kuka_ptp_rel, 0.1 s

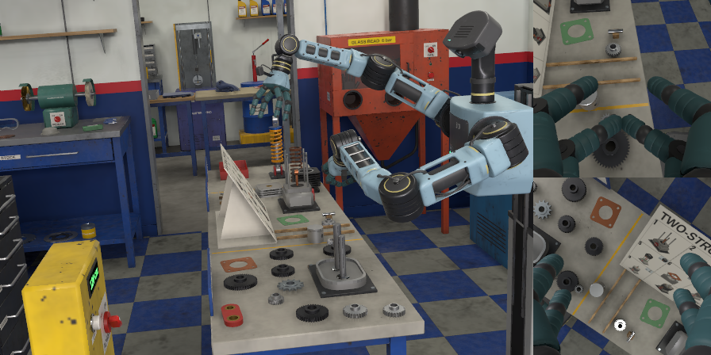R joints 126 27 -117 43 130 -85 61, 641 -239 1221, 31 28 -91, 67 -74 0, 100, tips 19 -58 131, 19 58 131, -19 58 131, -19 -58 131. L joints 67 17 -68 99 -98 59 -106, 433 -151 1022, 1 -77 -64, -100 -2 0, 41, tips 19 29 131, 19 -28 131, -19 -6 125, -19 6 125. Torso joints 691. Base. Camera 573 1790 1517, 4 -97 -24, -100 -3 -7

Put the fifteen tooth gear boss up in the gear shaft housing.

L: PTP_REL {A1 -0.84, A2 -0.21, A3 -1.32, A4 -0.10, A5 -3.49, A6 -1.80, A7 3.14}
L: GRIP(41.1)
L: SET_index({index_x 0.0, index_y -1.4, index_z 0.0})
L: SET_middle({middle_x 0.0, middle_y -9.5, middle_z 2.0})
L: SET_ring({ring_x 0.0, ring_y 9.5, ring_z 2.0})
SET_base({forward 0.4, left -0.6, turn_left -0.06})
